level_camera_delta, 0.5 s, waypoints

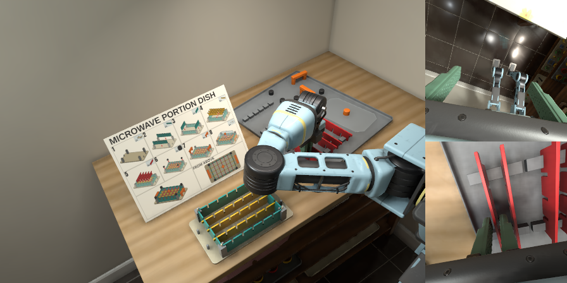R 213 867 785, 0 100 0, 79 0 61, 13. L 423 658 -24, 0 100 0, -64 0 77, 110. Base. Camera 905, -9 70 71, 99 13 0

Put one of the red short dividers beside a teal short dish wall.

R500503500500501500487 L500500500 B500500500
